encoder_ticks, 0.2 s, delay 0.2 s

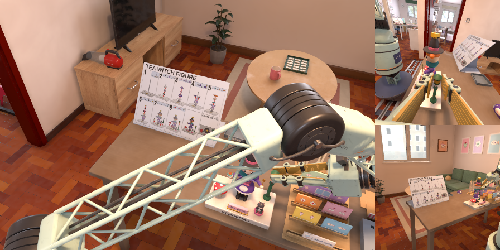R joints 54 58 71 33 106 -152, 597 -488 172, 0 89 -46, 100 0 0, 27. Torso joints 13. Camera -125 -415 956, 70 27 -66, 38 -92 3
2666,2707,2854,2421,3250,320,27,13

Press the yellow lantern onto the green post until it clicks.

2665,2721,2850,2416,3246,326,22,13
